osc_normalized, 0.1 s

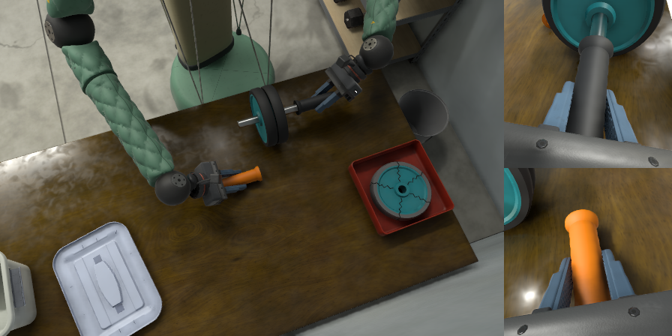R 641 -342 18, 24 79 -56, 96 -29 0, 34. L 597 -34 75, -4 -83 -56, -90 28 -34, 33. Base. Camera 891 -505 1039, -24 20 -95, 58 81 2

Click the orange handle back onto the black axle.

[-0.005, -0.008, 0.076, 0.000, 0.000, 0.000, 0.97, 0.000, 0.000, 0.000, 0.000, 0.000, 0.000, 0.57, 0.000, 0.000, 0.000]
